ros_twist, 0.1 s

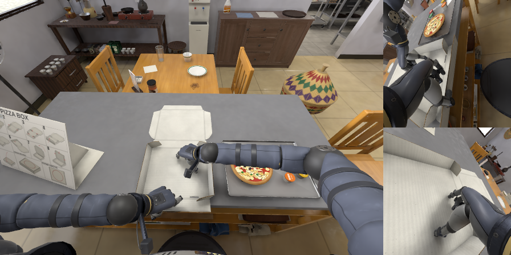R 460 40 14, 1 1 -100, 62 79 1, 68, tips 16 -11 123, 16 101 125, 6 43 74, -10 40 66, -21 39 60. L 255 99 42, -3 6 -100, -58 81 6, 28, tips 15 -17 106, 16 -77 107, 6 -44 75, -10 -40 66, -22 -39 59. Base. Camera 124 3 679, 64 2 -77, 4 -100 0

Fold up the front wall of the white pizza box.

right_twist: {linear: {x: 0.000, y: 0.000, z: 0.000}, angular: {x: 0.00, y: 0.00, z: 0.00}}
right_gripper: {position: 0.053}
right_thumb: {thumb_x: 0.000, thumb_y: 0.000, thumb_z: 0.000}
right_index: {index_x: 0.000, index_y: 0.000, index_z: 0.000}
right_middle: {middle_x: 0.000, middle_y: 0.000, middle_z: 0.000}
right_ring: {ring_x: 0.000, ring_y: 0.000, ring_z: 0.000}
right_little: {little_x: 0.000, little_y: 0.000, little_z: 0.000}
left_twist: {linear: {x: -0.058, y: 0.008, z: 0.011}, angular: {x: -0.44, y: -0.41, z: 0.40}}
left_gripper: {position: 0.028}
left_thumb: {thumb_x: 0.000, thumb_y: 0.000, thumb_z: 0.000}
left_index: {index_x: 0.000, index_y: 0.000, index_z: 0.000}
left_middle: {middle_x: 0.000, middle_y: 0.000, middle_z: 0.000}
left_ring: {ring_x: 0.000, ring_y: 0.000, ring_z: 0.000}
left_little: {little_x: 0.000, little_y: 0.000, little_z: 0.000}
cmd_vel: {linear: {x: 0.000, y: 0.000}, angular: {z: 0.00}}
